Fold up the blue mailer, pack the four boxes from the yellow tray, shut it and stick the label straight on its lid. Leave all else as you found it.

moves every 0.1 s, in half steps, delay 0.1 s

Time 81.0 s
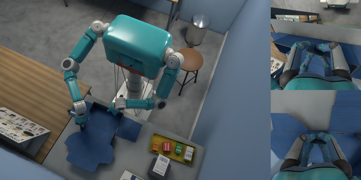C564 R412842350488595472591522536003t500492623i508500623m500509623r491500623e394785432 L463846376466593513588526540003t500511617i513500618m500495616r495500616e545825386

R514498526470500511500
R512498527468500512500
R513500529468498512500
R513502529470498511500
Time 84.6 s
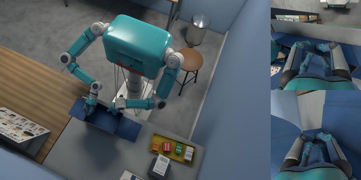C564 R419846369468549419578562507003t500492623i508500623m500509623r492500623e382803458 L463846376466593513588526540003t500511617i513500618m500495616r495500617e545825386

R502518504t500530474i462499459m499462460r539499461
R502524504t500530473i462499459m499462459r539499460
R500528504i462499459r539498461
R499532503t500529474m500462460r539500458
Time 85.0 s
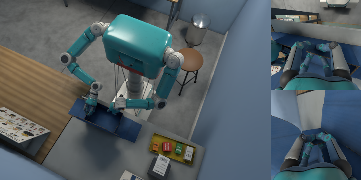C564 R419846369469549419579561507001t500494622i507500622m500508622r493500623e383804458 L463846377466593513588526540003t500511617i513500618m500495616r495500617e545825386

R499534503
hold
R496534502
hold
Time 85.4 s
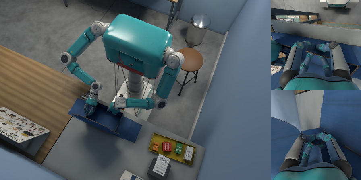C564 R419847369470551419579561508000t500494622i507500622m500508622r493500622e382803458 L463846377466593513588526540003t500511617i513500618m500495616r495500617e545825386

hold
R496534500 Lt500485490i474500480m500523481r523500480
Lt500497498i488500493m500507495r507500494
R496536500 Lt500512504i508500503m500485505r485500504
Lt500518506i516500505m500477507r477500507
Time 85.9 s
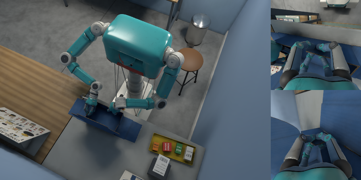C564 R419847369470551419579561508000t500494622i507500622m500508622r493500622e382804458 L463846377466593513588526540004t500511617i512500618m500494616r494500616e545825386

R496534500 Lt500520506i520500506m500477507
Lt500512503i517500504m500485504
Lt500503500i506500501
Lt500499500r497500500
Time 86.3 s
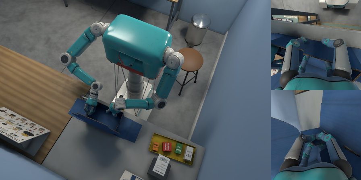C564 R420847369470551419579561508000t500494622i507500622m500508622r493500622e383804458 L463849377468594513588525540045t500530623i530500623m500472623r473500623e545826387

L499500498i498500500
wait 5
L498502496
hold
hold
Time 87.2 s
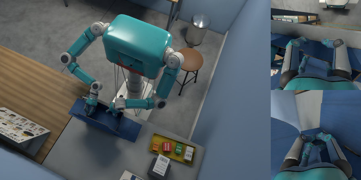C564 R420847369470551419579561508000t500494622i507500622m500508622r493500622e383804458 L463849377468594513588525540044t500529623i529500623m500471623r471500623e545826387

L499500498
hold
L506478495
L518442487e508480470
L537424474504494500500t500495500i495500500m500505500r505500500e529464443
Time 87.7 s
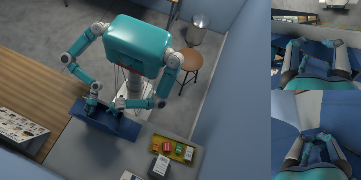C564 R420847369470551419579561508000t500494622i507500622m500508622r493500622e383804458 L464847377468594513588525540044t500529623i529500623m500471623r471500623e545825386

L555434457514482502500e560460433
L571454439524468504500t500495500i495500500m500505500r505500500e589462440
L581468428532458507500t500496500i495500500m500505500r505500500e598476464
L585476422535454508500t500496499i494500498m500506498r506500498e592494489
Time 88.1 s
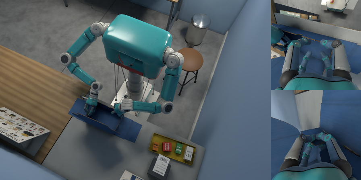C564 R420847369470551419579561508000t500494622i507500622m500508622r493500622e383804458 L475834369464592517582522553036t500524623i525500623m500475623r475500623e557818374

L585482422535452508500t500489495i483500493m500516493r516500493e579506506
L584486424534452507500t500497499i495500498m500505498r505500498e570508514
L581496428534454507500t500493497i489500496m500510496r510500496
L571516439527462505500t500505503i507500504m500493504r493500504
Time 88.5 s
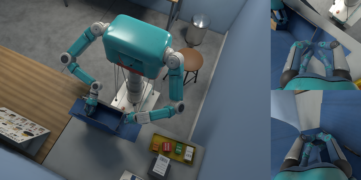C564 R420847369470551419579561508000t500494622i507500622m500508622r493500622e383804458 L494829354450583524556510582017t500516620i514500619m500486619r486500619e575817374

L558540454515478504500
L544560467505490502500
L534572478502498499500
L527578483
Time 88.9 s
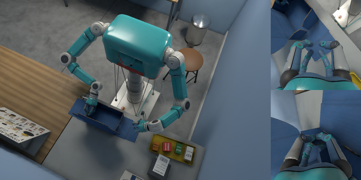C564 R420847369470551419579561508000t500494622i507500622m500508622r493500622e383804458 L507836344443578524539500592026t500520623i519500623m500481623r481500623e585820379

L525580487i501500500
L517562490
L508530494
hold
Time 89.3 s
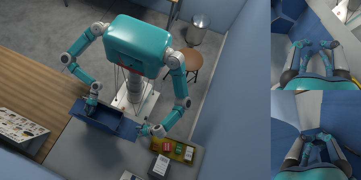C564 R420847369469551419579561508000t500494622i507500622m500508622r493500622e383804458 L513852341443578525540500592028t500521623i521500623m500480623r479500623e588823383

hold
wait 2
L497502497
L497504497
L497508497
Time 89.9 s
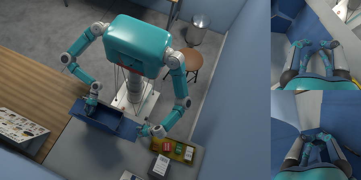C564 R420847369470551419579561508000t500494622i507500622m500508622r493500622e383804458 L513853341443579525540500592028t500521623i521500623m500480623r479500623e588823383

L497510497
L498510496
L499500498
hold
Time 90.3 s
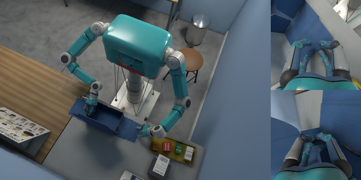C564 R420847369470551419579561508000t500494622i507500622m500508622r493500622e383804458 L513854341443579525540500592028t500521623i521500623m500480623r481500622e587823384

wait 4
Lr499500500
L495500498r498500500
L491500500
L489500501r498500501
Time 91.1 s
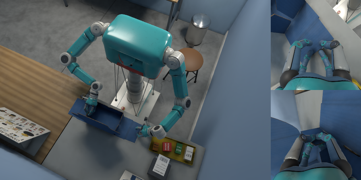C564 R420847369470551419579561508000t500494622i507500622m500508622r493500622e383804458 L512854341443579525540500592028t500521623i521500623m500480623r479500623e587823384

L490500502
L488500503
L499502498
hold
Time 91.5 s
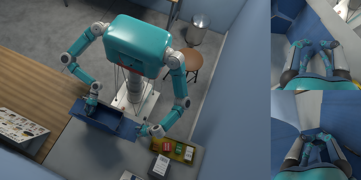C564 R420847369469551419579561508000t500494622i507500622m500508622r493500622e383804458 L511853341444579524539500592028t500521623i521500623m500480623r477500623e587823383

Lr501500500
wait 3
L493502499
L491500500r500500501
L491494500502500504500
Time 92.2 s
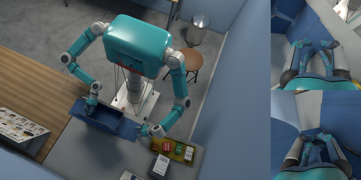C564 R420847369470551419579561508000t500494622i507500622m500508622r493500622e383804458 L512854341443579525540500592028t500521623i521500623m500480623r479500623e587823384

L491484500504500509500
L491470500507500515500
L487458501509500520500r505500498
L478452505510500522500r508500497
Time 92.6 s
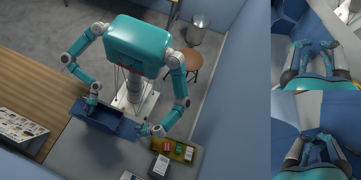C564 R420847369470551419579561508000t500494622i507500622m500508622r493500622e383804458 L511850342440575526539500592028t500521623i521500623m500480623r473500626e587823384

L467452510508500523500r511500496
L456458515506500517500r515500496
L453472513508498507500t500505500i505500500m500495500r511500496
R496534500 L488502479524482496500t500513500i513500500m500487500r495500500
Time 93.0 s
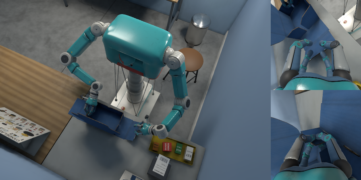C564 R420847369469551419579561508000t500494622i507500622m500508622r493500622e382804458 L507840343430566529539500592028t500521623i521500623m500480623r477500622e586824384

L535532442542464485500t500521500i521500500m500479500r477500502
L549562444555450477500t500521500i522500500m500477500r473500502
L530576473560446473500r478500501
L495552498551452477500
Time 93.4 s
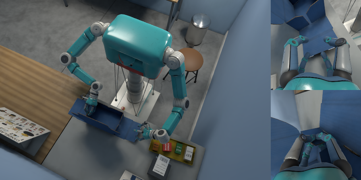C564 R420847369469551420579561508000t500494622i507500622m500508622r493500622e383804458 L511846336429564531516472595063t500539624i537500624m500463624r466500623e584822382

L470514511536466482500
L456490520519482489500r489500502
L456470520507494497500t500501500r491500501
L456446515i501500500m500497500r496500500
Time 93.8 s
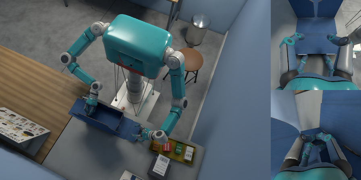C564 R420847369470551419579560508000t500494622i507500622m500508622r493500622e383804458 L507851338430565530486446583078t500546623i546500623m500455623r455500623e581824383

L455428516m500499500r500500499
L444414521r502500500
L431410527
L423424529m500501500
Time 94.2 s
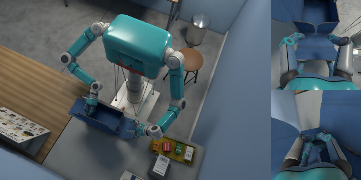C564 R420847369470551420579561508000t500494622i507500622m500508622r493500622e383804458 L498836342430564530486446583081t500547623i547500623m500452623r451500623e577823380

L419440530r502500500
L418458533r502500500
L418472533m500501500r503500500
L420488532m500502500
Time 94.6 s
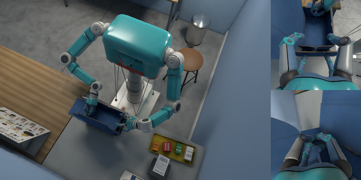C564 R420847369470551420579560508000t500494622i507500622m500508622r493500622e383804458 L481823349430564530486446583081t500547623i547500623m500452623r452500623e567821376

L424500530r502500500
L438512524
L456520515r499500500
L469530510r499500500
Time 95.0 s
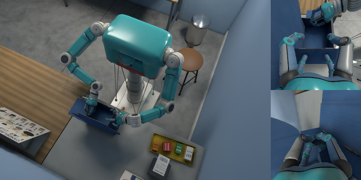C564 R420847369470551420579560508000t500494622i507500622m500508622r493500622e383804458 L466822356429564530486446583081t500547623i547500623m500453623r454500623e556820377

L478536505
L488524503m500500501
L496510500
Lr499500500
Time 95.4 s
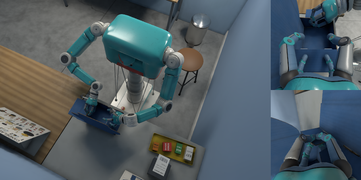C564 R420847369470551420579560508000t500494622i507500622m500508622r493500622e383804458 L461828357429564530486446583080t500547623i547500623m500454623r454500623e554822379

hold
L504500494
L536492477m500499500
L574482460
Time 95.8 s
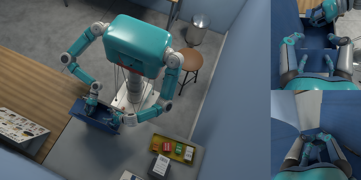C564 R420847369470551420579560508000t500494622i507500622m500508622r493500622e383804458 L462828357429564530486446583079t500547623i547500623m500455624r453500623e554822379

L593476449502498499500
L593476449m500497500
L591476450
L594484451e552492494
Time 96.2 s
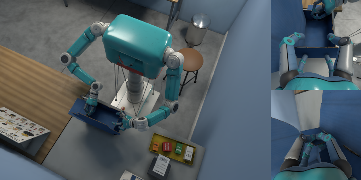C564 R420847369470551420579560508000t500494622i507500622m500508622r493500622e383804458 L480823349429564529485446583080t500547623i547500623m500454623r453500623e566820376

L591508454m500500499
L587534458499500498500
L577558463m500501500
L563572469500500496500
